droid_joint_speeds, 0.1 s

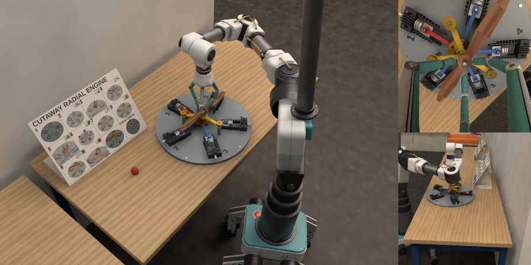R joints 89 64 -66 125 -83 106 90, 388 -223 133, 0 0 -100, -88 48 0, 39, tips 0 -27 199, 22 13 199, -22 13 199. Torso joints 254. Base. Camera 203 957 1346, 11 -64 -76, -99 -16 -1

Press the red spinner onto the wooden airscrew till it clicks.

[0.49, -0.61, -0.53, -0.51, 0.01, -0.14, 0.15, 0.80, 0.000, 0.011, 0.000, 0.000, 0.000, 0.000, 0.000, 0.000, 0.000, 0.000, 0.000, 0.000, 0.00]
